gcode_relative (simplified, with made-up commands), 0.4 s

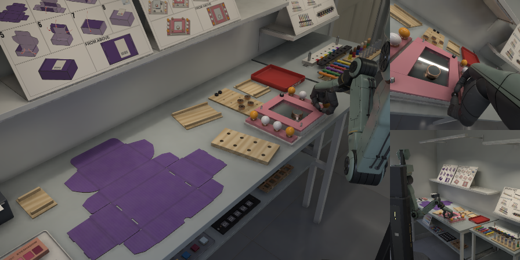R 131 -487 841, 1 -1 -100, 52 -85 2, 4, tips 22 39 128, 24 70 130, 8 53 79, -13 50 70. Base. Camera 459 813 1623, 11 -82 -57, -99 -12 -2

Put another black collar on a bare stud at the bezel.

G91 G1 X-0.3 Y0.2 Z-2.9 A0.0 B0.0 C0.0 S6.7
M100 (thumb) -0.2 -4.5 0.9
M100 (index) 0.1 4.5 1.0
